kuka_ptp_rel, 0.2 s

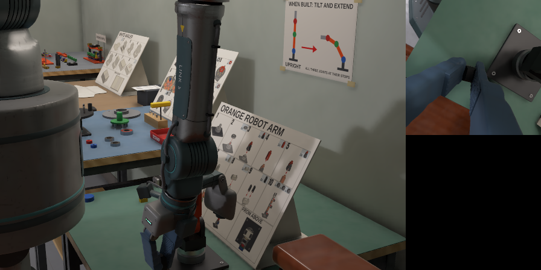R joints 50 66 118 35 16 -12, 268 -227 61, -7 33 -94, 96 27 2, 13. Torso joints 319. Base. Camera -67 -1065 567, 43 86 -27, 89 -45 0

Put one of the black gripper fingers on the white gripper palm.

PTP_REL {A1 -2.13, A2 -5.17, A3 1.00, A4 -2.46, A5 3.04, A6 -1.02}
GRIP(0.0)
